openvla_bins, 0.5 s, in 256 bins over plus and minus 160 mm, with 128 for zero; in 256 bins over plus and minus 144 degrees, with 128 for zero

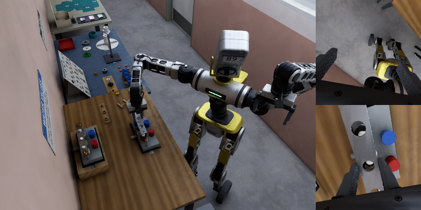R -118 76 1472, 2 71 70, 94 -25 23, 36. L 442 39 970, 3 72 70, -80 -40 44, 110. Base. Camera 2097, -3 -72 -70

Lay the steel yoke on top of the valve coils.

132 141 122 128 127 127 59 128 128 128 128 128 128 255 128 128 128
